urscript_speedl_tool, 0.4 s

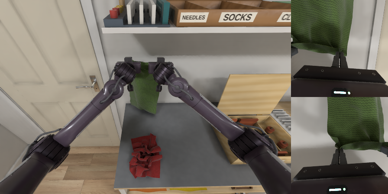R 69 308 601, 0 29 96, -100 0 0, 2. L -77 306 602, 0 29 96, -100 1 0, 2. Base. Head 0 42. Camera 1547, 0 67 74, 100 0 0

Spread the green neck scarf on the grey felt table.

speedl(in_tool([-0.122, -0.005, -0.004, -0.02, -0.26, 0.00]), a=5) # right
rq_move(255) # right
speedl(in_tool([-0.118, -0.007, -0.002, 0.00, -0.24, 0.00]), a=5) # left
rq_move(255) # left
set_base([0.000, 0.000, 0.000])
set_head([0.00, 0.00])
